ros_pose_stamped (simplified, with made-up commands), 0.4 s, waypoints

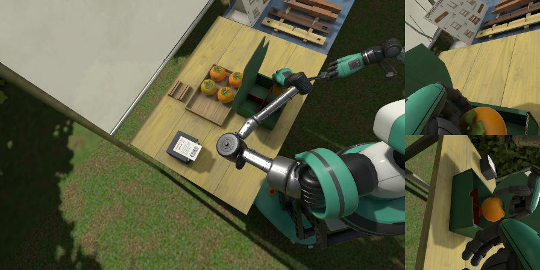R 478 -132 941, 42 17 -89, -24 97 7, 9, tips 15 35 124, 24 59 126, 6 59 126, -10 40 66, -21 39 59. L 484 89 952, 3 -3 -100, -100 4 -3, 45, tips 16 -5 125, 15 -86 126, 6 -45 63, -10 -43 56, -22 -42 50. Base. Camera 46 488 1809, 34 1 -94, -25 -96 -10
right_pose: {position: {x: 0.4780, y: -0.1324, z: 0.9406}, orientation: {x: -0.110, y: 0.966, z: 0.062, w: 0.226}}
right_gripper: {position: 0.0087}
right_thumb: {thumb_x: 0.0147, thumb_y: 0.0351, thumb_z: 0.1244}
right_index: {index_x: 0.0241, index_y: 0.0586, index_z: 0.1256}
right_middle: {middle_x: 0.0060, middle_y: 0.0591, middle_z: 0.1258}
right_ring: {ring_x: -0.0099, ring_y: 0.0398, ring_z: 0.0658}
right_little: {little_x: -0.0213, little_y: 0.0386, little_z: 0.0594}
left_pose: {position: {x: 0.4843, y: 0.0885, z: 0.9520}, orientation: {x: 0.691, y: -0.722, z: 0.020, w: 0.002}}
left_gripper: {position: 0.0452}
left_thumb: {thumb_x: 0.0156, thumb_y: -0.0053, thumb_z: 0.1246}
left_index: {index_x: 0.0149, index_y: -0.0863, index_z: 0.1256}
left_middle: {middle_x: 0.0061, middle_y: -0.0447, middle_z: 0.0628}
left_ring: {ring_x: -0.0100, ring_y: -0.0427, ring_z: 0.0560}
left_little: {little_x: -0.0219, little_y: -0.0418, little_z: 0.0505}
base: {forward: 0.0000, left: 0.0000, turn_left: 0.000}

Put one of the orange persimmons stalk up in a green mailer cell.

right_pose: {position: {x: 0.4779, y: -0.1324, z: 0.9406}, orientation: {x: -0.110, y: 0.966, z: 0.062, w: 0.226}}
right_gripper: {position: 0.0086}
right_thumb: {thumb_x: 0.0146, thumb_y: 0.0359, thumb_z: 0.1239}
right_index: {index_x: 0.0240, index_y: 0.0586, index_z: 0.1256}
right_ring: {ring_x: -0.0099, ring_y: 0.0397, ring_z: 0.0662}
right_little: {little_x: -0.0210, little_y: 0.0386, little_z: 0.0594}
left_pose: {position: {x: 0.4808, y: 0.0862, z: 0.8963}, orientation: {x: 0.688, y: -0.725, z: 0.024, w: 0.000}}
left_gripper: {position: 0.0299}
left_thumb: {thumb_x: 0.0159, thumb_y: -0.0209, thumb_z: 0.1238}
left_index: {index_x: 0.0158, index_y: -0.0718, index_z: 0.1248}
left_middle: {middle_x: 0.0061, middle_y: -0.0442, middle_z: 0.0630}
left_ring: {ring_x: -0.0102, ring_y: -0.0422, ring_z: 0.0559}
left_little: {little_x: -0.0213, little_y: -0.0414, little_z: 0.0508}
